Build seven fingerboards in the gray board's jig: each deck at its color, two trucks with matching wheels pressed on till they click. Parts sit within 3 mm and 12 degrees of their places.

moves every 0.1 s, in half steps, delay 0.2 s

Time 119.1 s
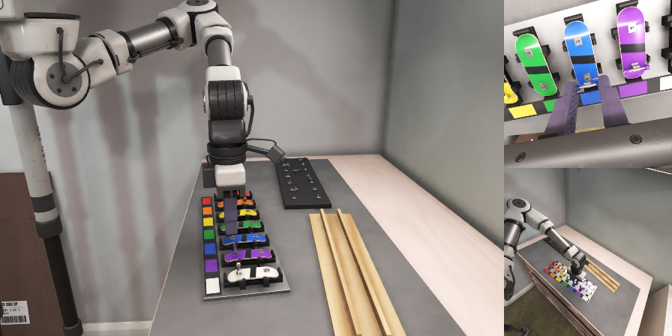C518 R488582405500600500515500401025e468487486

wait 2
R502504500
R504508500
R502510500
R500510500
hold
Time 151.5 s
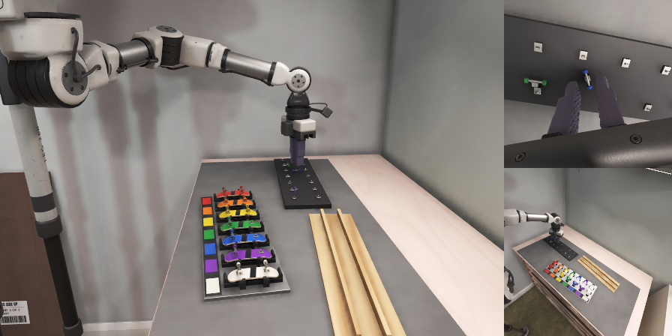C518 R529583506500600500542500409020e442501507

R498508500500500500496
R498516500
R500522500
R500524500
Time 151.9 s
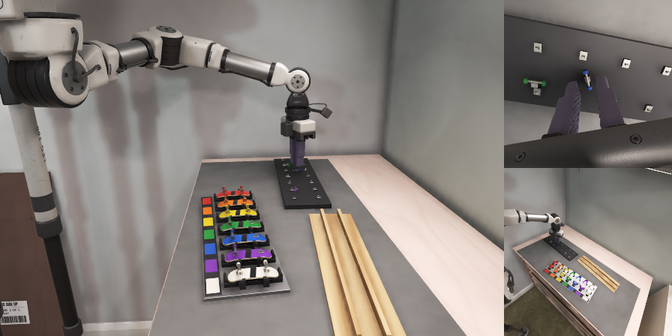C518 R529584506501600500542500409020e442501508

R500520500
R500514500500500500485
hold
R500504500
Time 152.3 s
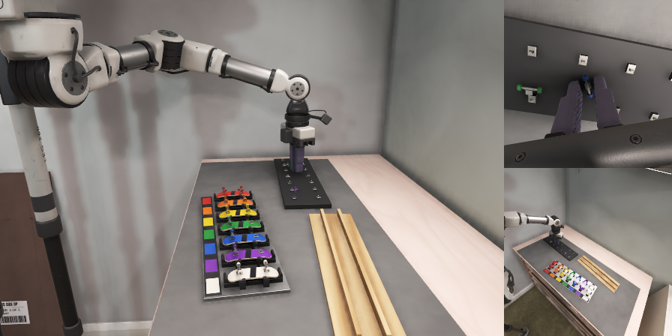C518 R529588506501600500542500409008e442503508

hold
R500502500
R500492500
R500480498
R496458488500512500500
R491444472500528500500
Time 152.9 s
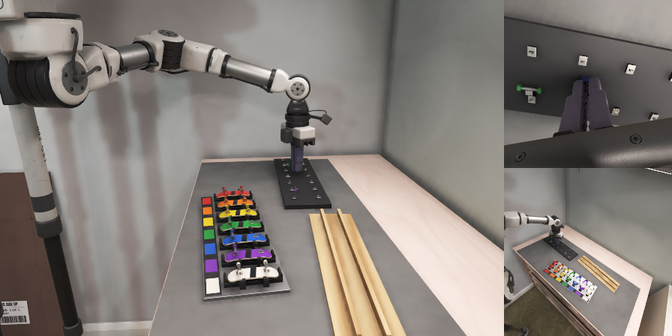C518 R529587506501600500542500409005e442504508

R479450437500542500500
R470466405500552502500
R465484383500558502500
R463494377500560500500
